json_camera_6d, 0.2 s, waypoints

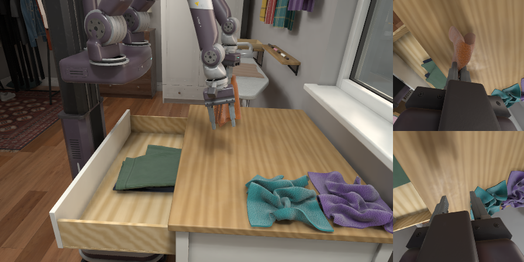R 89 -25 904, 18 91 37, 98 -14 -12, 54. L 129 -216 1183, -3 90 44, 77 30 -57, 9. Base. Camera 680, 3 -90 -43
{"right": {"position": [0.089, -0.025, 0.904], "rotation": [0.058, -0.384, 0.921, 0.982, -0.142, -0.121], "gripper": 0.054}, "left": {"position": [0.129, -0.216, 1.183], "rotation": [0.641, -0.317, 0.699, 0.767, 0.301, -0.567], "gripper": 0.009}, "base": [0.000, 0.000, 0.000]}

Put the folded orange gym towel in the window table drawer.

{"right": {"position": [0.089, -0.025, 0.904], "rotation": [0.058, -0.384, 0.921, 0.982, -0.142, -0.121], "gripper": 0.054}, "left": {"position": [0.134, -0.221, 1.195], "rotation": [0.565, -0.345, 0.750, 0.825, 0.271, -0.497], "gripper": 0.005}, "base": [0.000, 0.000, 0.000]}
